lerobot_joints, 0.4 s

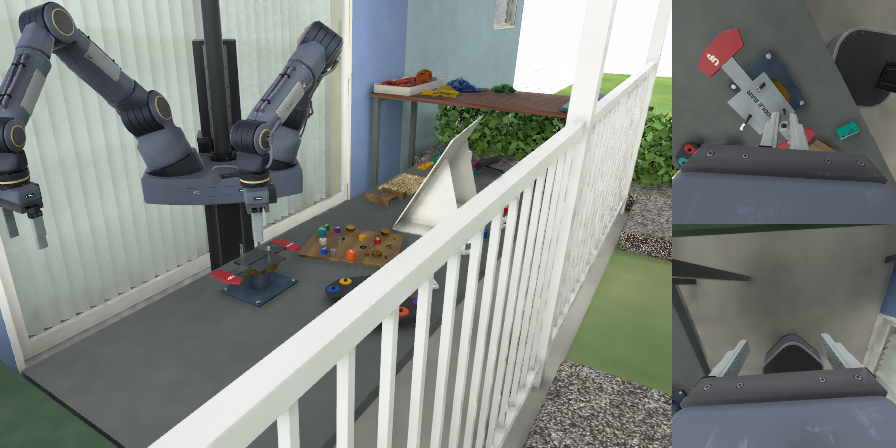R joints 21 35 -6 86 -19 52 29, 480 -422 130, 0 0 -100, -69 -73 0, 103. L joints -4 54 19 83 -41 58 -45, 531 72 116, 0 0 -100, -100 -4 0, 13. Torso joints 536. Base. Camera 1619 34 597, -90 18 -39, 20 98 0
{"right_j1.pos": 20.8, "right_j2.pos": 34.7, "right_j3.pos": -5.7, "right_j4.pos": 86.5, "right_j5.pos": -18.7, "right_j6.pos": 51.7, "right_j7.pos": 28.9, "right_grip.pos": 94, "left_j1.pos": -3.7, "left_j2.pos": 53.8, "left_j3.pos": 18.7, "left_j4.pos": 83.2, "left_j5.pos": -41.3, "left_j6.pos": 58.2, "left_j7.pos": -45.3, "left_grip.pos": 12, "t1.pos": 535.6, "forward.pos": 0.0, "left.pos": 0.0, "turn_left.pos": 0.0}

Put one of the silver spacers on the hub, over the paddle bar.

{"right_j1.pos": 20.8, "right_j2.pos": 34.7, "right_j3.pos": -5.7, "right_j4.pos": 86.5, "right_j5.pos": -18.7, "right_j6.pos": 51.7, "right_j7.pos": 28.9, "right_grip.pos": 94, "left_j1.pos": -3.6, "left_j2.pos": 54.7, "left_j3.pos": 18.2, "left_j4.pos": 83.5, "left_j5.pos": -41.8, "left_j6.pos": 56.9, "left_j7.pos": -44.9, "left_grip.pos": 0, "t1.pos": 535.6, "forward.pos": 0.0, "left.pos": 0.0, "turn_left.pos": 0.0}
